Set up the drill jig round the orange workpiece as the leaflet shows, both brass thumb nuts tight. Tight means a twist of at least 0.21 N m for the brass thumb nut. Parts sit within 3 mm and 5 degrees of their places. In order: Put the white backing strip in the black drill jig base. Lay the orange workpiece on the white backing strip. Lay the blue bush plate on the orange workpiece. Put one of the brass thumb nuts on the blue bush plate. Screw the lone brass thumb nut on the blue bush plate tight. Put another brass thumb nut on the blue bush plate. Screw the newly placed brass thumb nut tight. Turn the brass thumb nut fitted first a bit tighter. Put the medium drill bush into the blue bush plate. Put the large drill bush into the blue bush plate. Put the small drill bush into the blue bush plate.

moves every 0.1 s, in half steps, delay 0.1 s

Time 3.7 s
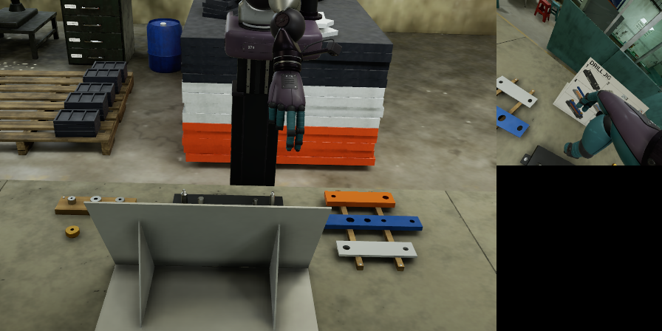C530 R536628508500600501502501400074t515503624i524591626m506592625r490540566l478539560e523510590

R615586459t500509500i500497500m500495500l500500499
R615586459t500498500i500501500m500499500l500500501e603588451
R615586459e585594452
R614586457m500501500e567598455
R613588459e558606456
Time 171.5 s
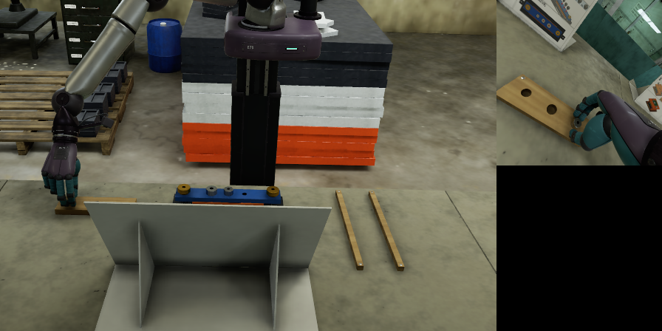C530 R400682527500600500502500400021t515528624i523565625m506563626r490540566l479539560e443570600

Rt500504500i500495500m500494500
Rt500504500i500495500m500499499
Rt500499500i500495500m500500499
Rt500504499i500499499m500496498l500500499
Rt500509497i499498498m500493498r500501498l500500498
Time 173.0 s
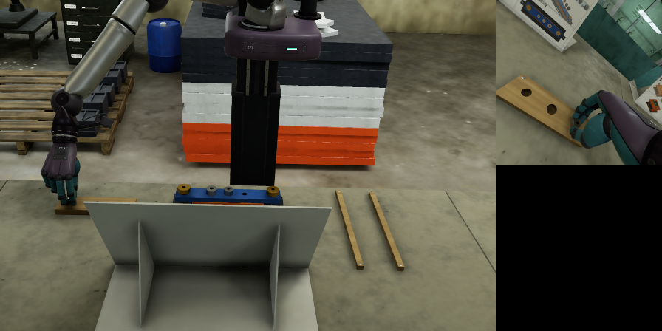C530 R400682527500600500503500400013t516532624i523560625m506559626r490540558l479540553e443570600

R501450501t499511497m500494497r500501499
R503426503i500495498l500501499e508436500
R523410503t500511497r499501499e517410500
R554406504
R592422503r499501499
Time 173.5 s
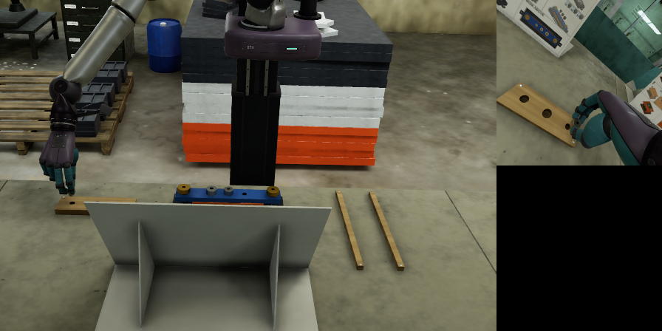C530 R401670527500600500503500400012t515532624i524560625m506559625r490542556l478541551e445556600

R623450504t500512496m500493497
R641478506r500501499
R650492506i498495498
R653496506
R654496505
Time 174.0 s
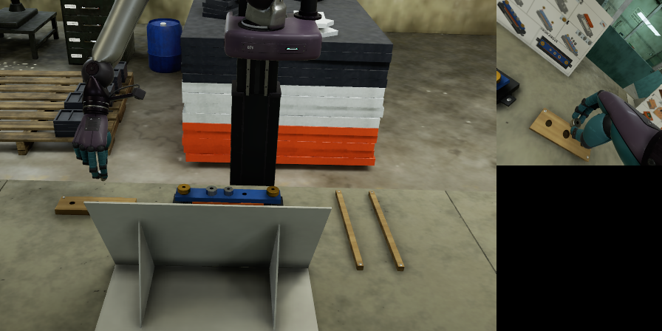C530 R427662528500600500502500400012t515532624i524560625m506559625r490543556l478542551e448540605

R655498506
R654498505
R654498505
R654498505e466548525
R654498505e471556511
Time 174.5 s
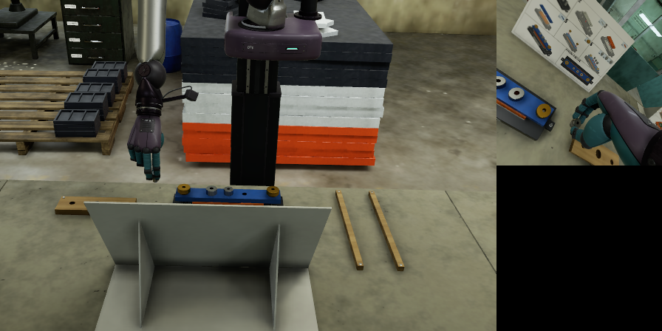C530 R458662528500600500503500400012t515532624i523560625m506559625r490543556l478542551e443543611

R653498506e480560494
R651496505e495558472
R653496503e507552455
R648502505e515552444
R637510504e523554437
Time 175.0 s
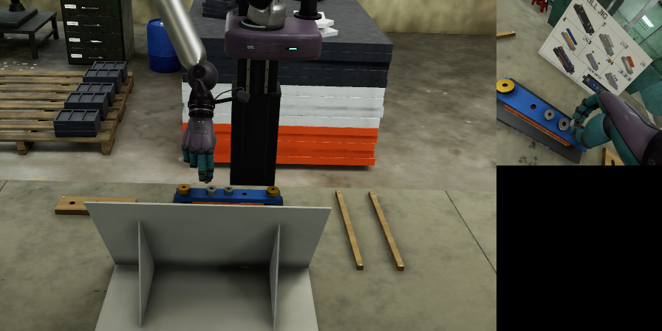C530 R490662529500600500503500400012t515532624i523560625m506559625r490543556l478542551e442555606

R607522505
R568534504
R532534505
R511522503
R503510503
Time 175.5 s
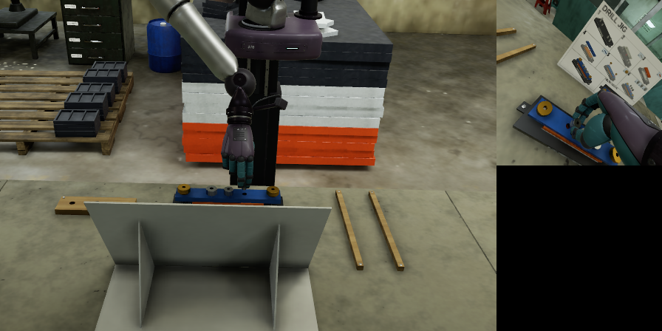C530 R507667529500600500503500400012t515532624i523560625m506559625r490543556l478542551e445564598

hold
hold
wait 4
R499498501
hold
R499498501500502500500
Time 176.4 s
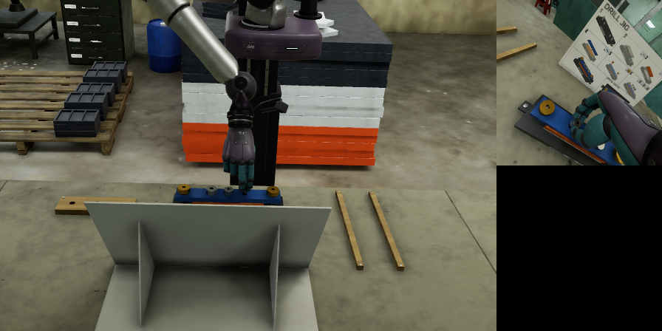C530 R507668529500600500503500400012t515532624i523560625m506559625r490543556l478542551e445564598

hold
hold
Rm500494498
hold
R503502503
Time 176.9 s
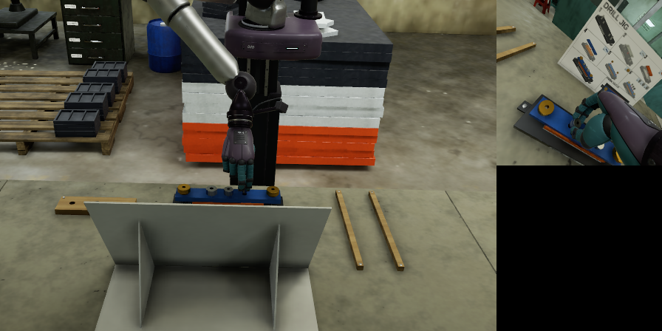C530 R507668529500600500502500400012t515532624i523560625m506559626r490543556l478542551e445564598

R503504503
R503506503
hold
R501506501
R501506501
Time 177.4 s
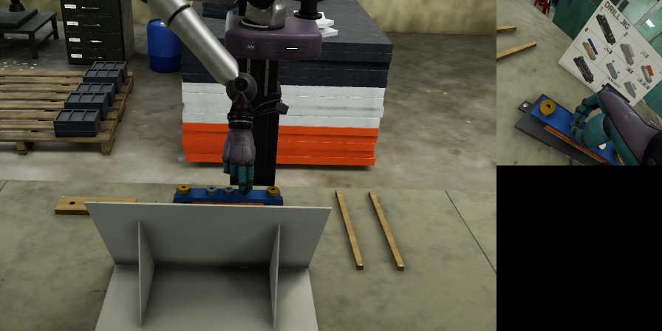C530 R507669529500600500502500400012t515532624i523560625m506559626r490543556l478542551e445565598

R501506501
R500506503
hold
hold
hold
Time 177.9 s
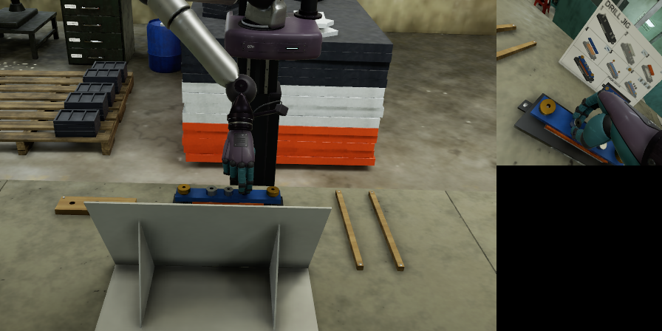C530 R507670529500600500502500400012t515533624i523560625m506559626r490543556l478542551e445566598

R503498503e496502504
R503492503e500502503
R503490503
R501490504
hold
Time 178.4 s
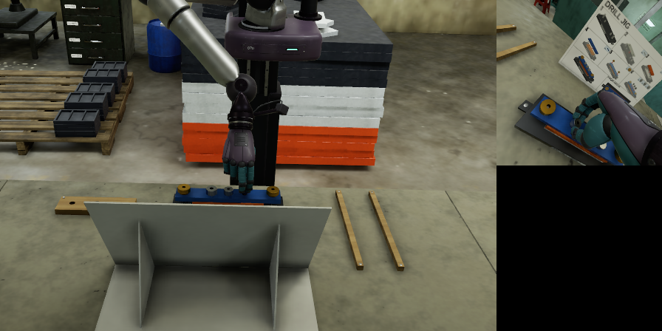C530 R507669529500600500502500400012t514533624i523560625m506559626r490543556l478542551e444566598

R500496503
R500500503
R501502501t502512497m499493497
R501506501
R500506500
R500506503
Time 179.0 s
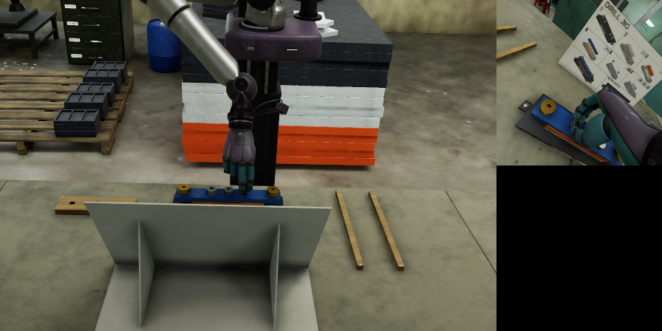C530 R508669530500600500502500400012t515532624i523560625m506559626r490543556l478542551e444566598

R500506503
hold
hold
hold
R501498501
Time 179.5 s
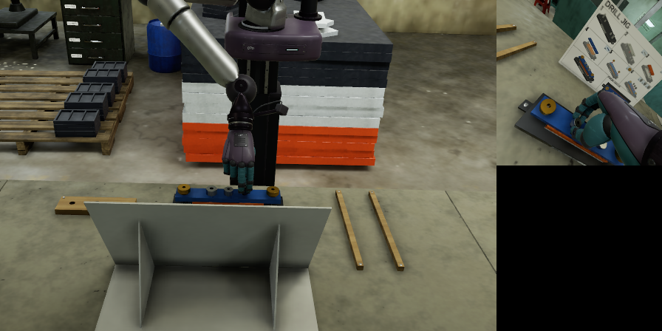C530 R507670530500600500502500400012t515533624i523560625m505559625r490543556l478542551e444567598

R501494501
R500490503
R500490503
R499492501
hold
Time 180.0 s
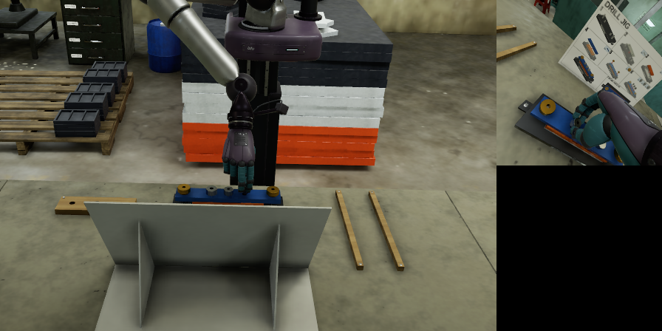C530 R507669530500600500502500400012t516533624i523560625m505559625r490543556l478542551e445565598

R500500500
R500504500t500512496
hold
R500506503
R500506503
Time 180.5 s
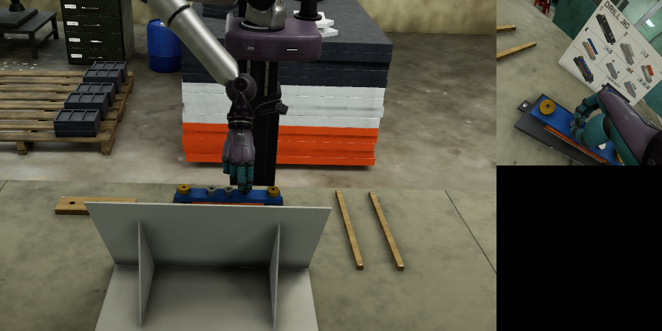C530 R507669529500600500502500400012t515533624i523560625m505559625r490543556l478542551e445566598

R500506503
hold
R501502501
hold
hold
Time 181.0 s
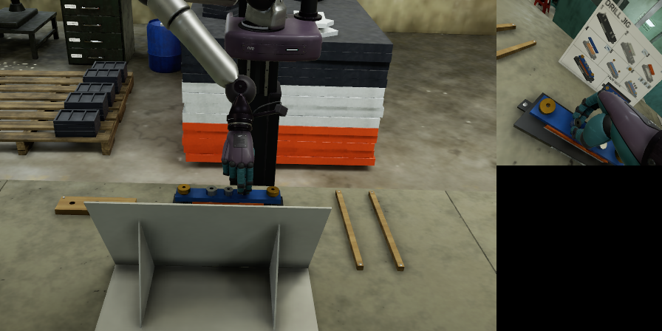C530 R507670529500600500502500400012t515533624i523560625m505559625r490543556l478542551e445567598

hold
R500504503
R500510503t499509497i500496499m500496498
R500512503t500503499i500499499m500498499
R501506501t500499500i500501500m500501500
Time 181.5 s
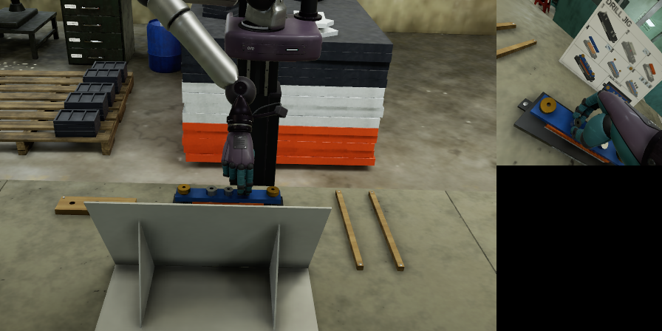C530 R507672529500600500502500400013t515532624i524561625m505559626r490543556l478542551e445568598

Rt501497500i499503500m500503500
Rt500495500i500505500m500505500
Rt500493500i500508500m500510500r500500503l500499504
Rt500495501i500505501r500499503l500499503
Ri500503501m501504500r500498507l501498506
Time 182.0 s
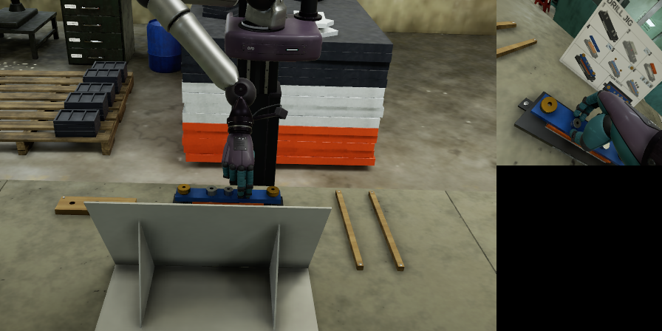C530 R507672529500600500502500400028t515525624i523568625m505568626r490542558l478541554e445568597

Rr500499503l500499503
Rl500500503
Rr500500502l500500502
Rr500500503
Rr500500502
Rr500500502l501500501
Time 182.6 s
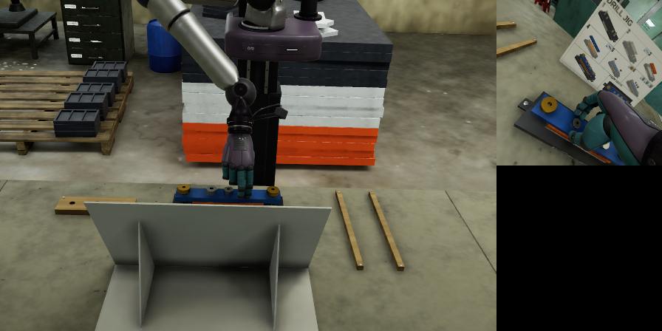C530 R507672529500600500502500400029t515524625i523569626m506569626r490541564l478540558e445568597

hold
Rr500500502
Rr500499501
Rr500499501
hold
hold
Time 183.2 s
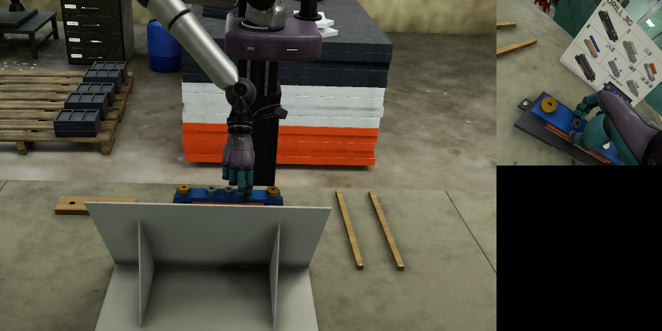C530 R507672529500600500502500400029t515524625i523569626m506569626r490540566l479540559e445568597

hold
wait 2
R500478503e498486504
R497456503e500466508
R481426507e494430525
R459414512t500496500i500505500m500505500e491408542
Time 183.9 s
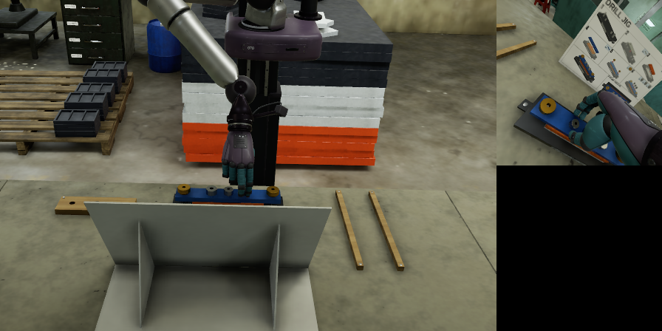C530 R507668529500600500502500400029t515524625i523569626m506569626r490540566l479540559e444563599

R422418519t500484500i500516500m500517500e484396568
R395434526i500516500e483402583
R375448531t500488499e487412587
R371454532e495412585
R376458530e507410574
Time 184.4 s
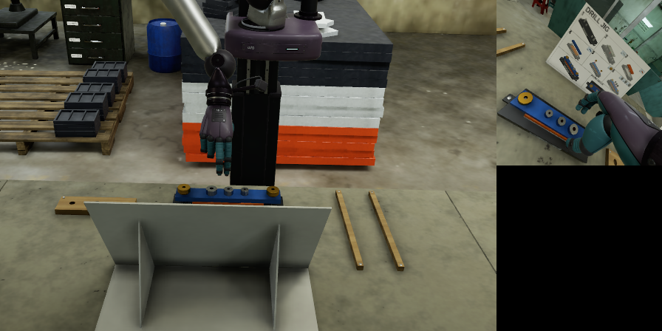C530 R488654534500600500502500400061t515509625i523585626m506585626r490540566l479540559e441543615

R388462527e519418554
R410468522
R435476516
R463486510
R483492505
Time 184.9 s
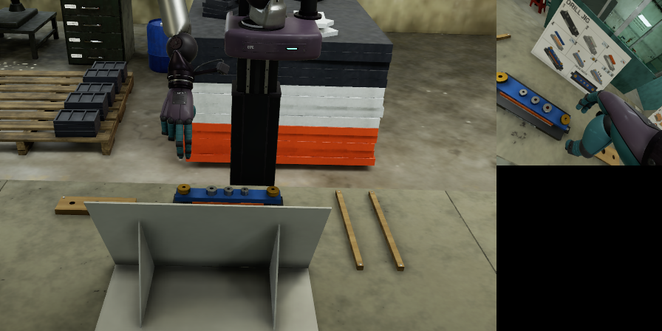C530 R468647538500600500502500400062t515508624i523586626m506586626r490540566l479540559e445530623

hold
hold
hold
hold
hold
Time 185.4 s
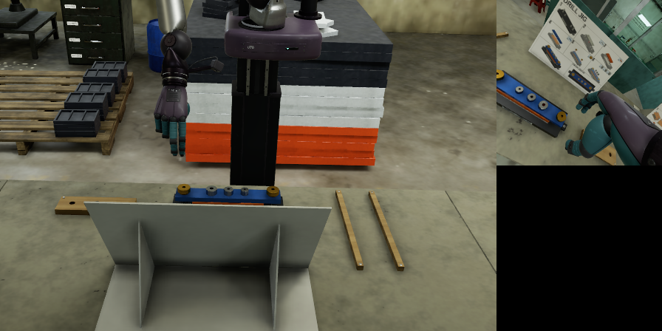C530 R467647538500600500502500400062t515508624i523586626m506586626r490540566l479540559e446529623

hold
hold
hold
hold
hold
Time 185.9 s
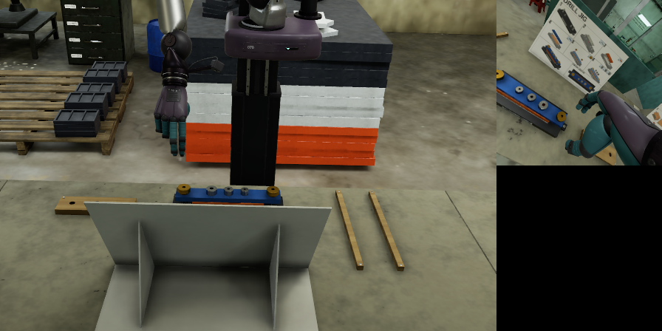C530 R467647538500600500502500400062t515508624i523586626m506586626r490540566l479540559e446529623

done
